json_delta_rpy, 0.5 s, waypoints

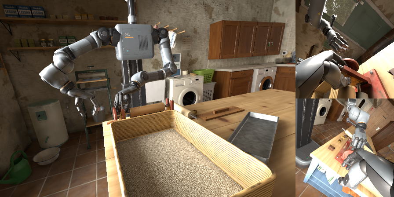R 466 -373 933, 1 0 -100, -3 100 0, 34, tips 17 22 124, 26 72 125, 6 72 125, -15 72 121. L 473 -209 918, 36 -22 -91, -22 92 -32, 13, tips 17 -25 124, 25 -66 125, 6 -44 75, -13 -40 67. Base. Camera 1149 -297 1163, -91 31 -28, 34 94 -6

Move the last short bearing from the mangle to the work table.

{"right": {"position": {"x": 0.7, "y": -0.9, "z": -0.2}, "rotation": {"roll": 0.1, "pitch": 0.0, "yaw": 0.0}, "thumb": {"thumb_x": 0.1, "thumb_y": -0.2, "thumb_z": 0.0}, "index": {"index_x": 0.5, "index_y": 0.0, "index_z": 0.0}, "ring": {"ring_x": -0.1, "ring_y": 0.1, "ring_z": 0.0}}, "left": {"position": {"x": 0.7, "y": -0.8, "z": -3.2}, "rotation": {"roll": 0.3, "pitch": 0.0, "yaw": 0.2}, "grip": 0.09, "thumb": {"thumb_x": 0.2, "thumb_y": -6.3, "thumb_z": -0.1}, "index": {"index_x": 0.0, "index_y": -1.2, "index_z": 0.0}, "middle": {"middle_x": 0.0, "middle_y": 0.0, "middle_z": 0.3}, "ring": {"ring_x": 0.0, "ring_y": -0.3, "ring_z": 0.3}}}
